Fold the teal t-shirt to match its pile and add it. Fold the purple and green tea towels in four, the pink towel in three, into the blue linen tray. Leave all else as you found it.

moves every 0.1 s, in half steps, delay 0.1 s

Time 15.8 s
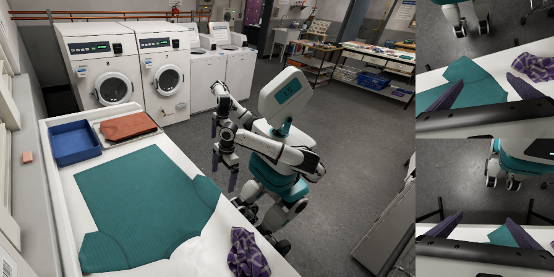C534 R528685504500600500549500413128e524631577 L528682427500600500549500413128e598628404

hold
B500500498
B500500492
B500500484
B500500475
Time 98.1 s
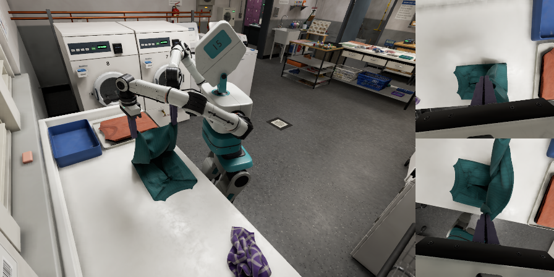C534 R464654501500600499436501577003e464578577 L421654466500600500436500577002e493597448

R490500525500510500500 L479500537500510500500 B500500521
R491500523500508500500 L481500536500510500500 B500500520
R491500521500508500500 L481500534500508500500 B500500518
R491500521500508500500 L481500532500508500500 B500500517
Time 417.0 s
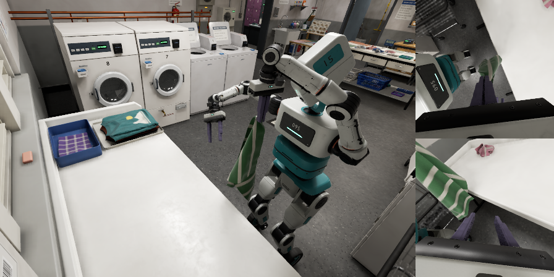C534 R522689514506565425416545532058e575641614 L563614451504600503406505466003e622579423

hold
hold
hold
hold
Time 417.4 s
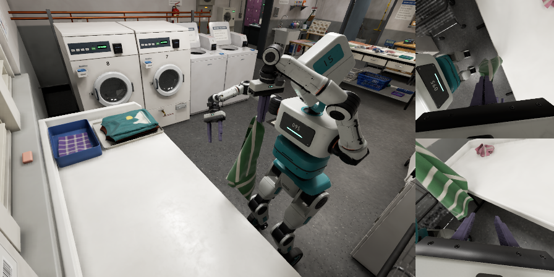C534 R522689514506565425416545532058e575641614 L563614451504600503406505466003e622579423

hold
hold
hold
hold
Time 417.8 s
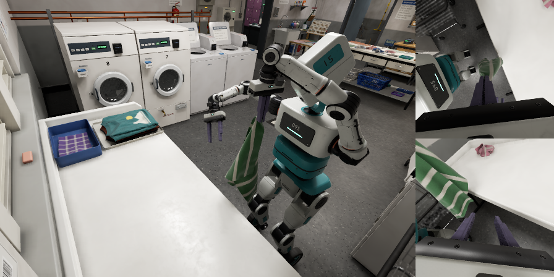C534 R522689514506565425416545532058e575641614 L563614451504600503406505466003e622579423

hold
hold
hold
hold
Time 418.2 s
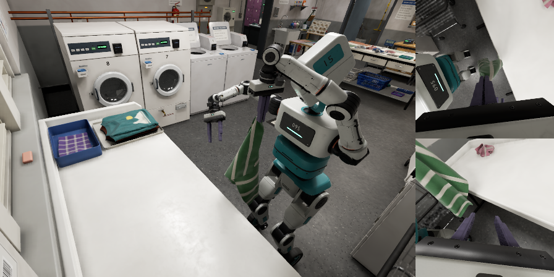C534 R522689514506565425416545532058e575641614 L563614451504600503406505466003e622579423

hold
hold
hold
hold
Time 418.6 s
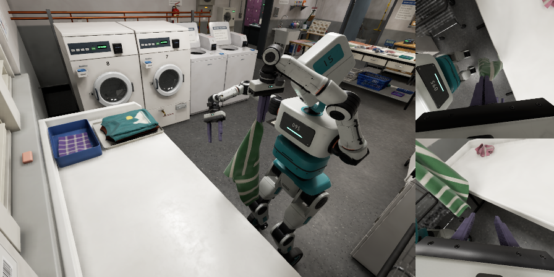C534 R522689514506565425416545532058e575641614 L563614451504600503406505466003e622579423

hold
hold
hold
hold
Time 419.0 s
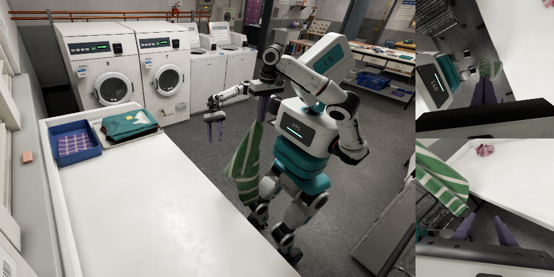C534 R522689514506565425416545532058e575641614 L563614451504600503406505466003e622579423

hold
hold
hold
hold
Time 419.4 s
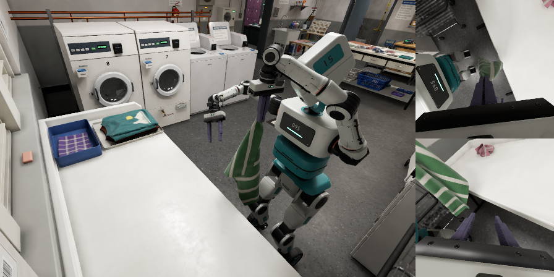C534 R522689514506565425416545532058e575641614 L563614451504600503406505466003e622579423

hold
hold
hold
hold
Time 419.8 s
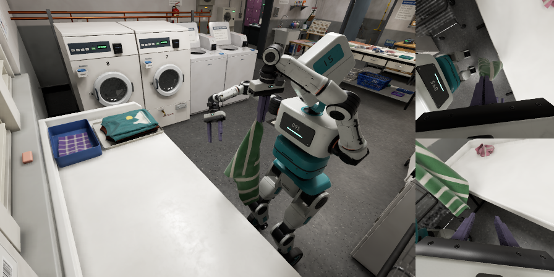C534 R522689514506565425416545532058e575641614 L563614451504600503406505466003e622579423

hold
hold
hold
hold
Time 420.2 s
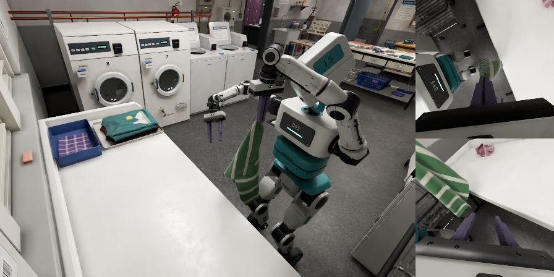C534 R522689514506565425416545532058e575641614 L563614451504600503406505466003e622579423

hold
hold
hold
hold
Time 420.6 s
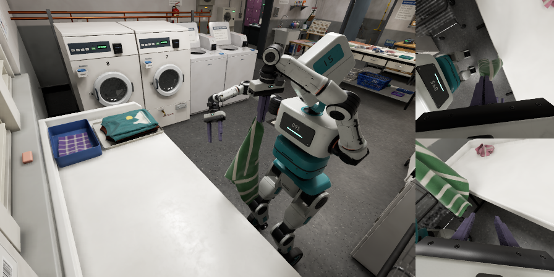C534 R522689514506565425416545532058e575641614 L563614451504600503406505466003e622579423

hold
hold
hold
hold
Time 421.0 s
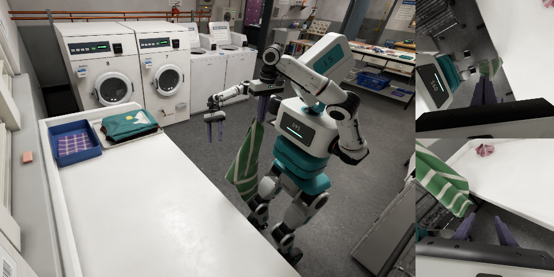C534 R522689514506565425416545532058e575641614 L563614451504600503406505466003e622579423

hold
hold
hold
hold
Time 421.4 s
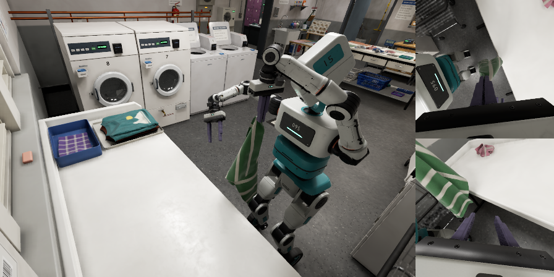C534 R522689514506565425416545532058e575641614 L563614451504600503406505466003e622579423

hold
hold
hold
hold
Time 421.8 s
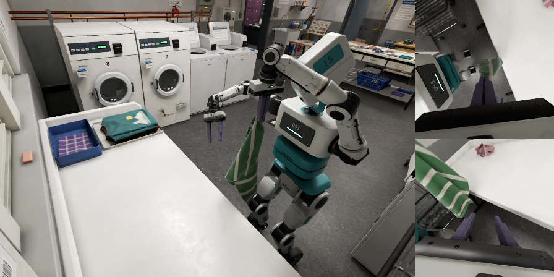C534 R522689514506565425416545532058e575641614 L563614451504600503406505466003e622579423

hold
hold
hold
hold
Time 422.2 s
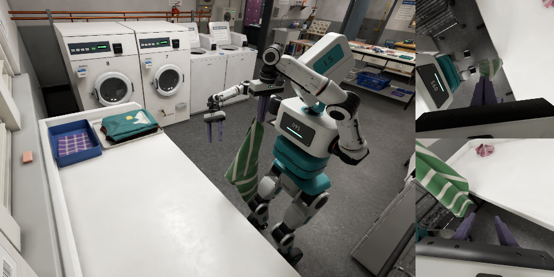C534 R522689514506565425416545532058e575641614 L563614451504600503406505466003e622579423

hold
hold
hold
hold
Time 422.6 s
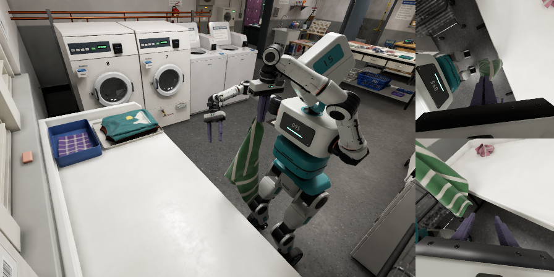C534 R522689514506565425416545532058e575641614 L563614451504600503406505466003e622579423

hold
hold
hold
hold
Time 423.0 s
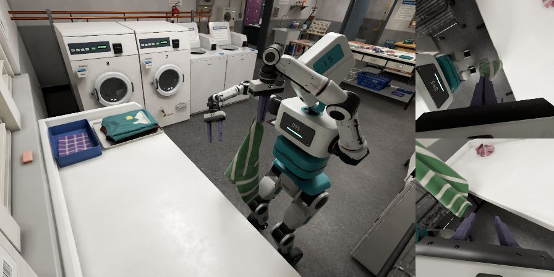C534 R522689514506565425416545532058e575641614 L563614451504600503406505466003e622579423

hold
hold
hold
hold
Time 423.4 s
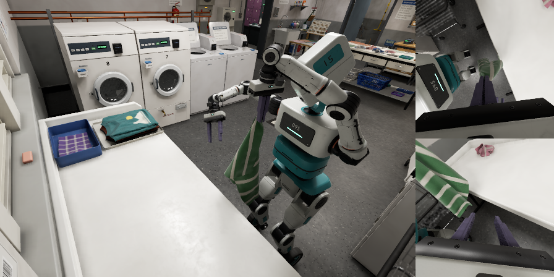C534 R522689514506565425416545532058e575641614 L563614451504600503406505466003e622579423

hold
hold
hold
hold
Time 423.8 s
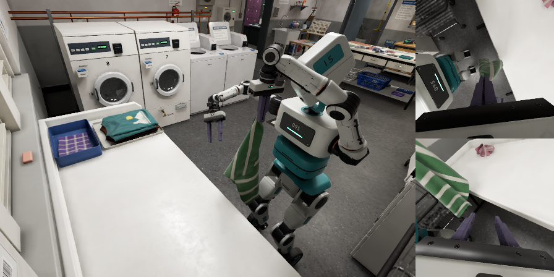C534 R522689514506565425416545532058e575641614 L563614451504600503406505466003e622579423

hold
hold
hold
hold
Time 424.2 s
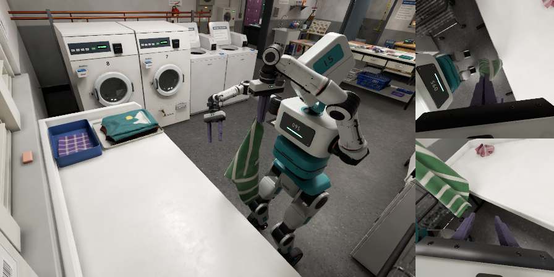C534 R522689514506565425416545532058e575641614 L563614451504600503406505466003e622579423

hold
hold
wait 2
R505506491495496503500
R513516480491492509500
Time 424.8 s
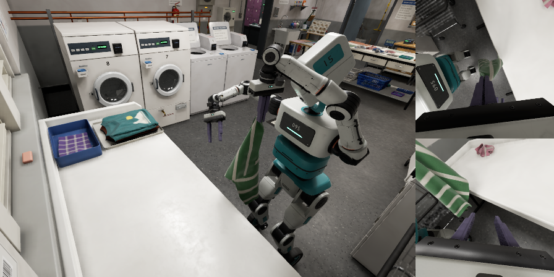C534 R522689514506565425416545532058e575641614 L563614451504600503406505466003e622579423

R519524466486486512500
R524530459482482516500
R526532455479480517500
R526532455479480517500
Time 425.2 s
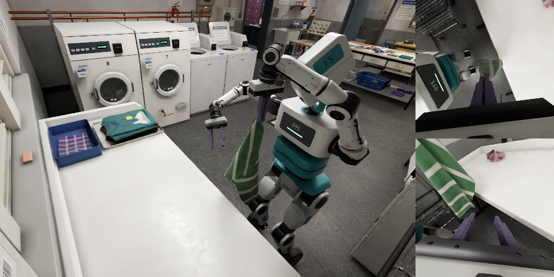C534 R527695506509557418409538516058e573641613 L563614451504600503406505466003e622579423

R526534455479482517500
R526534455479482519500
R526532455479480519500
R526532455479480517500
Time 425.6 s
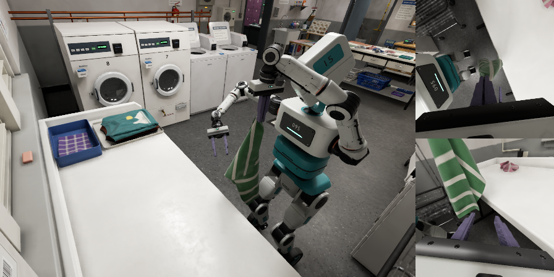C534 R532702496515545412404527498058e567642610 L563614451504600503406505466003e622579423

R526534455479480517500
R526532455479480519500
R526532455479480519500
R524532457479482517500
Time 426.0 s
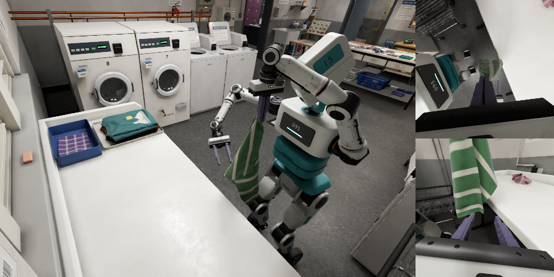C534 R538709486523533409403512480058e558645602 L563614451504600503406505466003e622579423

R521526465484486514500e467522461
R516518474488490511500e478518471
R508508487493494507500
hold
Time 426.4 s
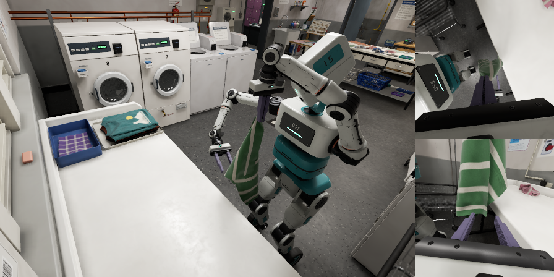C534 R542714479530526408405500469058e551651594 L563614450504600503406505466003e622579423

hold
hold
hold
R501502494502498500497
R500504486500494500489
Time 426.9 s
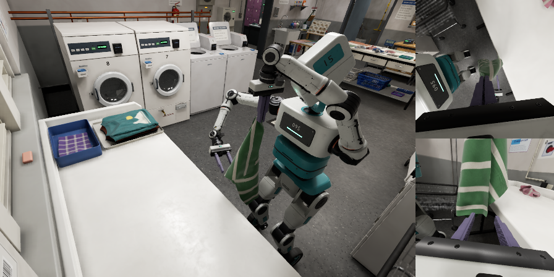C534 R543714479530525408405500469058e551651594 L563614451504600503406505466003e622579422

R501506478500488500500
R504508472500486498480
R506508471500486498500
R508508471498486500495
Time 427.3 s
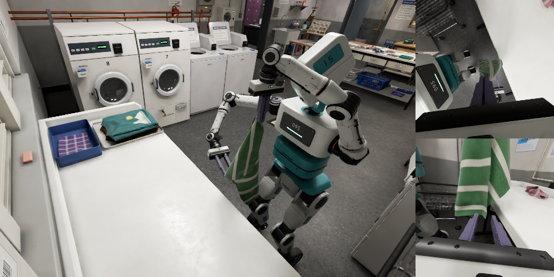C534 R543716474538525411408501461038e547653588 L563614451504600503406505466003e622579422

R510506471498486500500
R512508473500490500500
R514508474500494500500
R514508474500496500496
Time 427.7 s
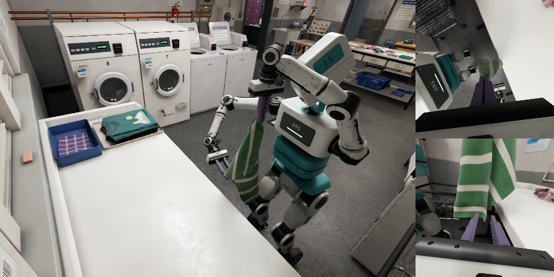C534 R545717468546524415412500452033e543656580 L563614451504600503406505466003e622579422

R514506474
R513506476500498500500e489500476
R513504480e491498481
R508504485e495502489
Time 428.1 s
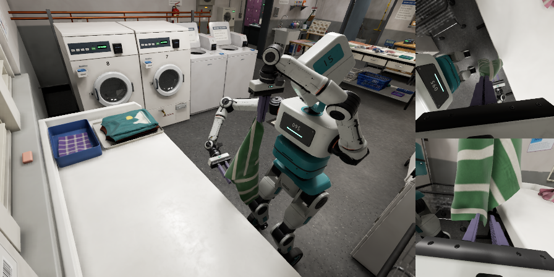C534 R548719463548524416413500450029e541657575 L563614451504600503406505466003e622579422

R505502493502498500500e499506494
Re499500496
R500500500500500500500
hold
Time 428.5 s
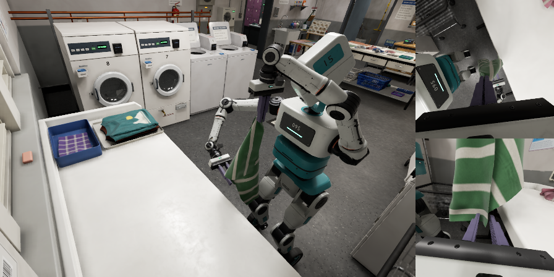C534 R549719461549525416414501450029e540657573 L563614451504600503406505466003e622579423

hold
R500500500500500500471
R500500500
hold
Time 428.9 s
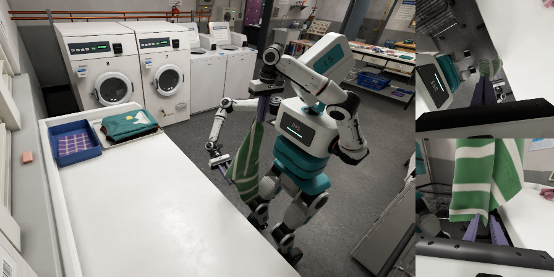C534 R549719461549525416414501450029e540657573 L563614451504600503406505466003e622579422

hold
hold
hold
hold
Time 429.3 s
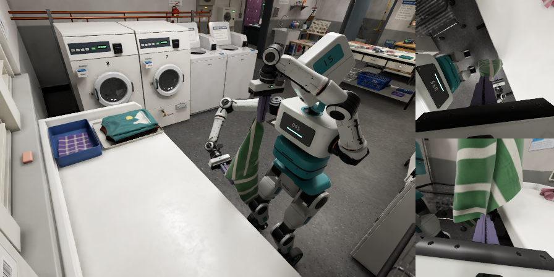C534 R549719461549525416414501450002e540657573 L563614451504600503406505466003e622579422

hold
hold
hold
hold
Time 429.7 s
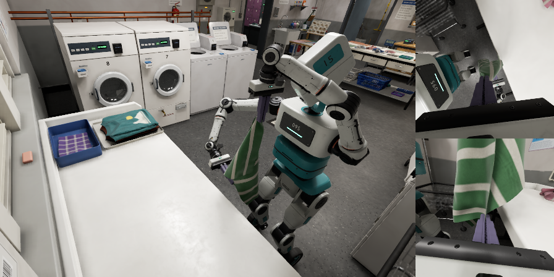C534 R549719461549525416413501450002e540657573 L563614451504600503406505466003e622579422

hold
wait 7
R490492513503500505500 L503502496500498500500
R480484529509498507500 L503506494498496502500
R470474544515496510500 L506508489
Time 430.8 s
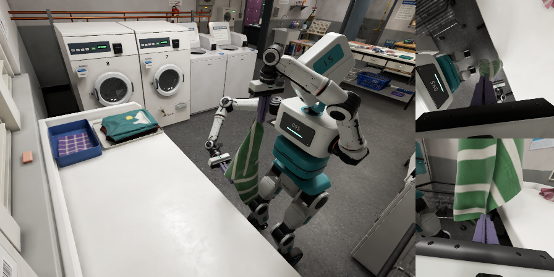C534 R549719462548526416413500450002e540656574 L563614450505600503406505465003e623579422

R464466554518496513500 L508512485498496502500
R462460557520496513500 L508516483499494504500
R462458557520496513500 L510516483
R462458553520494513500e513444524 L510518483498496502500e523494481
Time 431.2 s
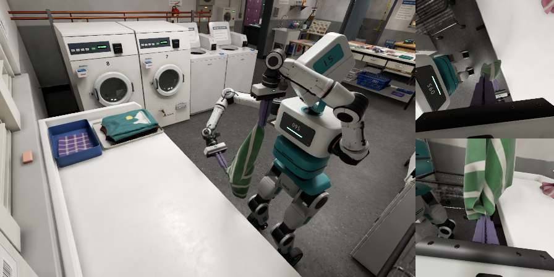C534 R541712473547541422414499448002e542645581 L564617447502600501408503462003e626578417

R465456552520494513500e513456522 L508520483498494502500
R465454552520496515500e517464525 L510520483500494502500
R465452550522498515500e517466523 L511522481500496502500
R465448548522498515500e516462516 L511524479500496502500
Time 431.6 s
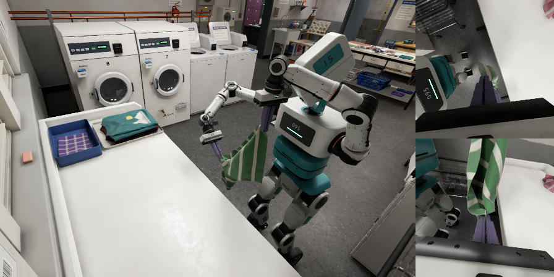C534 R532701486543559431416498446002e545635587 L567622443501600500409501458003e631577413

R465444548524498515500e514462512 L511526477502494502500
R467442548524498517500e512474512 L511528477502494502500
R467440546524498517500e509478507 L511530477502494500500
R468438542524498515500 L511532477502494500500
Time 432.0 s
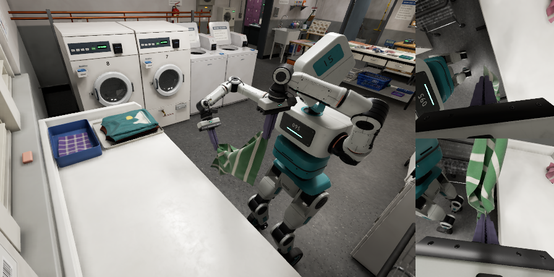C534 R525688497535575443417497445002e549628591 L569628438499600501411499455003e635577406

R470438538526498516500 L511536477502494500500
R475436535526498518500 L511538477502494500500
R477436531526498518500 L511540479502494502500
R478438529526498516500 L511544481502494502500
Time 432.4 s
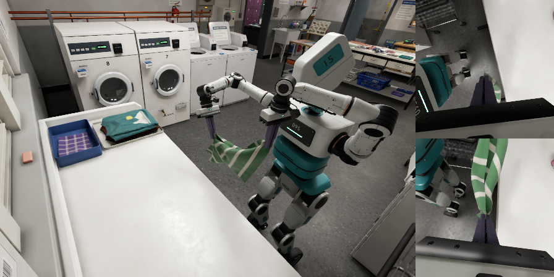C534 R518674505525588459417497444002e550621591 L572636434499600503413500451003e639579400

R480436526528498516500e500448470 L509550481502492500500
R483434522530498516500e501446466 L509556479504492501500
R485436520528498516500e501448464 L509556481504492503500
R490448517522498513500e504456470 L508548485502494502500
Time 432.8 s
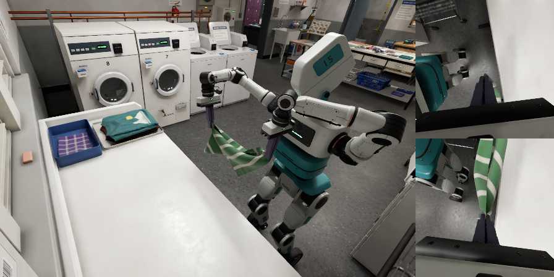C534 R514660511514597478418499442002e550611585 L574647429497600505416500446003e642583393

R494464511517498510500 L505536491502496500500
R495482505 L503520496
R498494500 L500506498500498500500
R500500500500500500500
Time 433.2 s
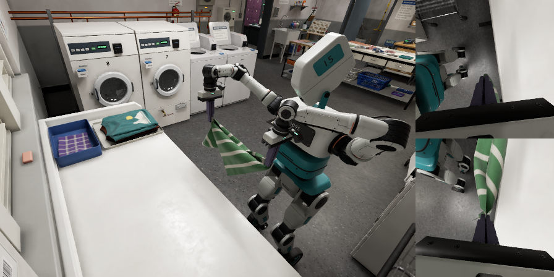C534 R513654513508599488419499441002e551604580 L575654428496600506417500444003e644585389

hold
hold
hold
hold
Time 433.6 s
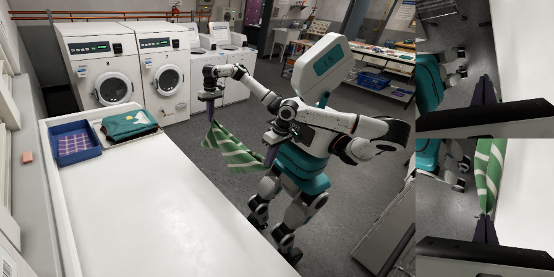C534 R513654513508599488419499442002e551604580 L575654428496600505417500444003e644585389

hold
hold
hold
hold
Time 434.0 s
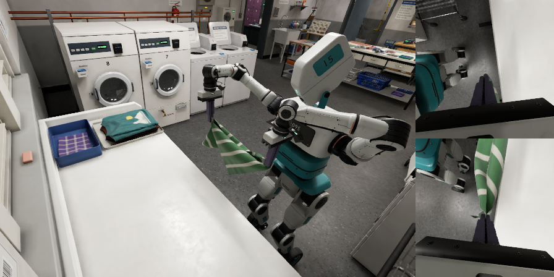C534 R513654513508599488419499442002e551604580 L575654428496600505417500444003e644585389

hold
hold
hold
hold
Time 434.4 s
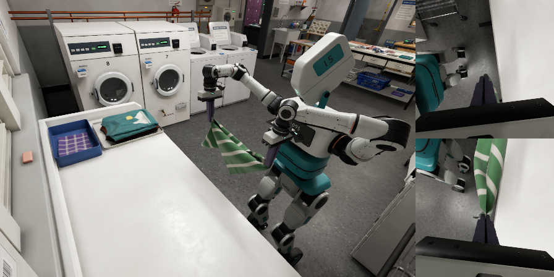C534 R513654513508599488419499442002e551604580 L575654428496600505417500444003e644585389

hold
hold
hold
R503514496494500497500 L495484505500502500500
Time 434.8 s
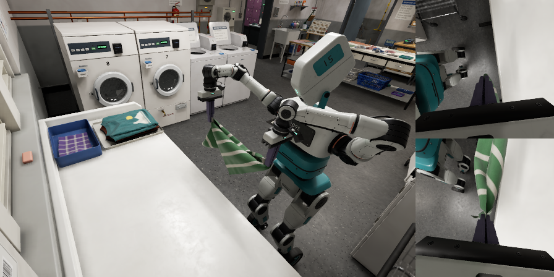C534 R513654513508599488419499442002e551604580 L575654428496600505417500444003e644585389

R505530491489500492500 L490466515498504500500
R510548487480500487500 L485446524496506499500
R513560482474500484500 L484436530496508497500
R515566478472502482500 L481434534498508498500
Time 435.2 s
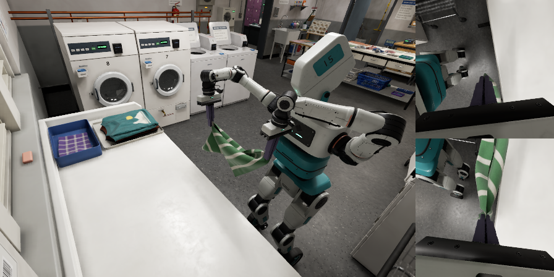C534 R514662510514596478419499442002e550609583 L572645431497600504415499447003e642583393

R518564474472502482500 L481440534498508498500
R520562471472500484500 L483450532498508500500
R523562469474500484500 L484456530498508500500
R525562467474502482500e500534514 L484458528498506500500
